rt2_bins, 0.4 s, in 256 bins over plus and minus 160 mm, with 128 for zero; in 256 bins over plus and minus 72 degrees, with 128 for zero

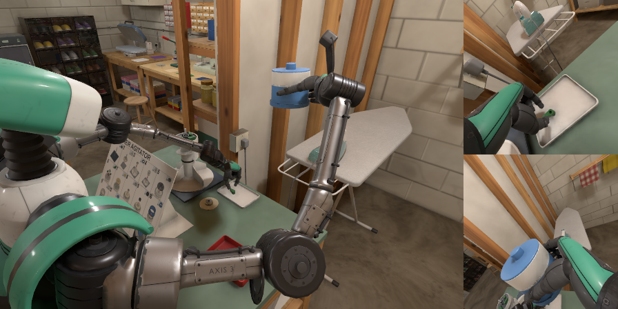R 624 -152 523, 8 93 -37, 100 -9 -1, 91, tips 15 -11 123, 20 95 126, 3 95 126, -13 93 122, -28 94 107. L 658 120 43, 0 0 -100, -99 14 0, 9, tips 15 -30 125, 15 -64 126, 7 -43 74, -10 -40 66, -21 -39 59. Base. Camera -12 -541 738, 61 61 -50, 71 -71 0

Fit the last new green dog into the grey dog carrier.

0 128 128 128 128 128 128 53 128 128 128 128 128 128 128 128 128 128 128 128 128 128 128 128 128 112 128 128 128 233 128 128 128 128 128 128 128 128 128 128 128 128 128 128 128 128 128 128
